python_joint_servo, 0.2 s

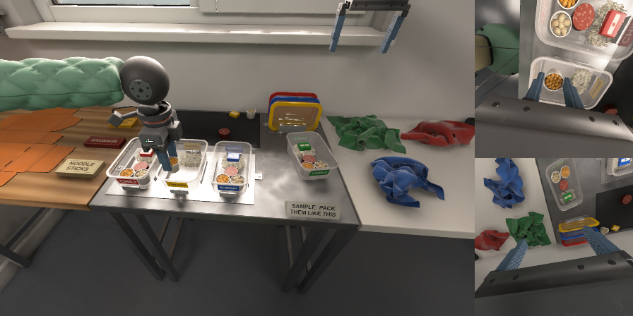R joints 124 49 -102 104 -65 98 -125, 710 -244 1138, 0 0 -100, 0 100 0, 110. L joints 104 60 -95 139 99 -89 -12, 511 214 908, 0 0 -100, 100 0 0, 37. Torso joints 503. Head 5 42. Camera 144 7 1268, 73 6 -68, 8 -100 0
right.servo_j([2.172, 0.855, -1.777, 1.821, -1.137, 1.718, -2.183])
right.gripper.move(0.110)
left.servo_j([1.815, 1.054, -1.667, 2.420, 1.731, -1.558, -0.209])
left.gripper.move(0.037)
torso.move(0.503)
head.move(0.081, 0.735)

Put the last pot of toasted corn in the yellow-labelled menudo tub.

left.servo_j([1.786, 1.055, -1.681, 2.424, 1.692, -1.542, -0.206])
left.gripper.move(0.035)
